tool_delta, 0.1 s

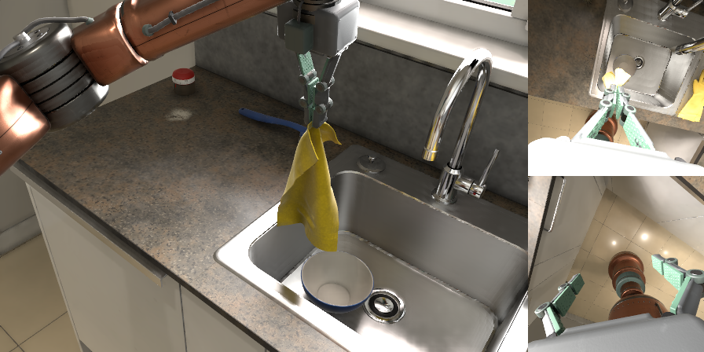R 66 430 17, 0 100 0, 9 0 -100, 138. L 93 379 659, 10 99 12, 77 0 -64, 2. Camera 1580, 2 61 79, 100 -4 0

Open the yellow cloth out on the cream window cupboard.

R500500500 L500500500500500500499
